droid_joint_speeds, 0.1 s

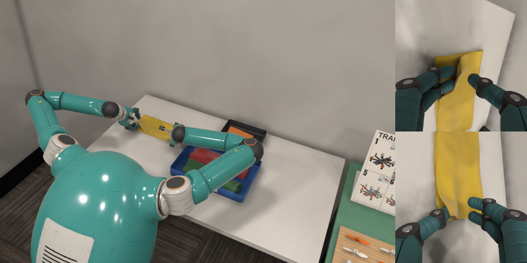R joints 116 58 -84 124 40 -59 100, 556 14 39, 63 43 -65, 72 0 70, 19, tips 0 -18 146, 12 17 146, -12 17 147. L joints 96 86 -64 134 -133 70 81, 561 219 41, 70 -6 -71, 71 0 70, 18, tips 0 18 145, 12 -17 147, -12 -17 147. Torso joints 322. Base. Camera -632 -590 1163, 71 29 -64, 42 -91 5

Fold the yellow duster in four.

[-0.01, 0.00, 0.03, 0.16, -0.03, -0.13, 0.09, 0.85, 0.000, 0.000, 0.000, 0.000, 0.000, 0.000, 0.000, 0.000, 0.000, -0.04, 0.07, 0.03, 0.16, -0.02, 0.05, 0.09, 0.86, 0.000, 0.000, 0.000, 0.000, 0.000, 0.000, 0.000, 0.000, 0.000, 0.000, 0.000, 0.000, 0.00]
